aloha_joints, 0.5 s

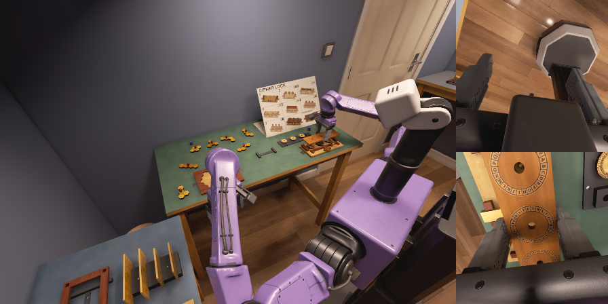R joints 151 77 43 109 62 123 -85, 434 -396 73, 0 0 -100, 94 -33 0, 58. L joints 166 78 52 115 10 -160 110, 350 360 192, 0 0 -100, 0 -100 0, 94. Torso joints 603. Base. Camera 32 585 748, 62 -48 -63, -65 -75 -7
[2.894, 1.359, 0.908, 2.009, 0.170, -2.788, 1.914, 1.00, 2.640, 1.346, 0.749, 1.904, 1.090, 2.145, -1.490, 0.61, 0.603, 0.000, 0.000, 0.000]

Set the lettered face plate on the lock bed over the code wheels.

[2.893, 1.359, 0.908, 2.009, 0.169, -2.788, 1.914, 1.00, 2.603, 1.372, 0.736, 1.930, 1.087, 2.083, -1.449, 0.50, 0.603, 0.000, 0.000, 0.000]
